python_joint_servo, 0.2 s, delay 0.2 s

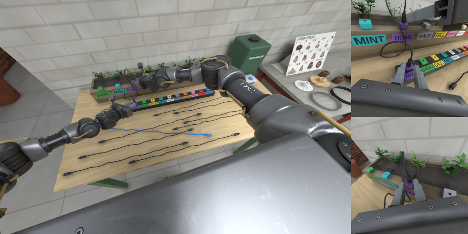R joints 79 9 -105 67 -10 -27 -80, 771 35 142, 77 44 -46, 50 -86 2, 22. L joints 59 35 -93 93 3 -28 -108, 660 94 64, 73 -51 -45, -58 -81 -1, 22. Torso joints 747. Base. Camera 120 -21 631, 53 -17 -83, -31 -95 0
right.servo_j([1.384, 0.158, -1.834, 1.172, -0.166, -0.479, -1.396])
right.gripper.move(0.022)
left.servo_j([1.038, 0.603, -1.626, 1.630, 0.046, -0.485, -1.883])
left.gripper.move(0.022)
torso.move(0.747)
base.move(0.000, 0.000, 0.000)

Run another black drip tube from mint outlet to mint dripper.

right.servo_j([1.625, 0.308, -1.801, 1.574, -0.736, -0.411, -1.247])
left.servo_j([1.295, 0.764, -1.668, 1.896, -0.553, -0.500, -1.688])
